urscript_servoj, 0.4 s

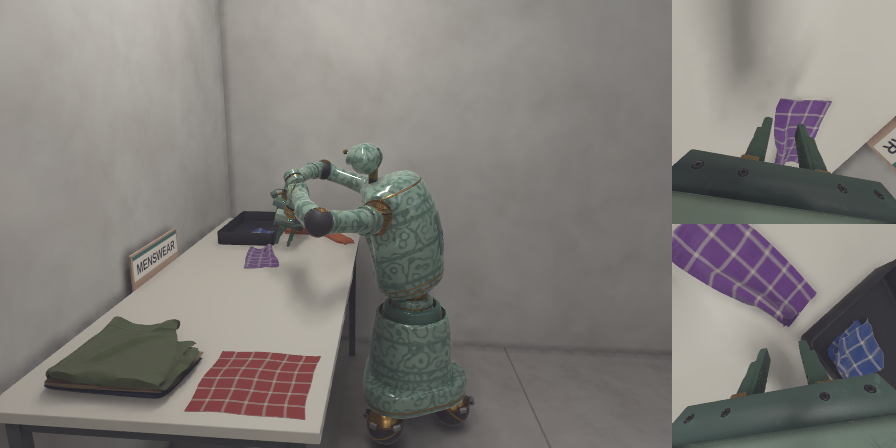R joints 130 19 -96 100 -118 97 -15, 578 -21 889, 29 7 -95, 88 -40 24, 41. L joints 129 63 -90 132 121 -99 22, 502 222 889, 34 -13 -93, 93 23 30, 33. Torso joints 119. Base. Camera 18 2002 1436, 15 -96 -25, -99 -15 0
servoj([2.2699, 0.3285, -1.6709, 1.7390, -2.0532, 1.6846, -0.2572]) # right
rq_move(160) # right
servoj([2.2472, 1.1053, -1.5758, 2.3073, 2.1054, -1.7213, 0.3852]) # left
rq_move(179) # left
set_torso([0.119])
set_base([0.000, 0.000, 0.0000])

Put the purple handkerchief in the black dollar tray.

servoj([2.2484, 0.2281, -1.6626, 1.6122, -2.0487, 1.7261, -0.1239]) # right
rq_move(144) # right
set_base([0.000, 0.000, 0.0003])
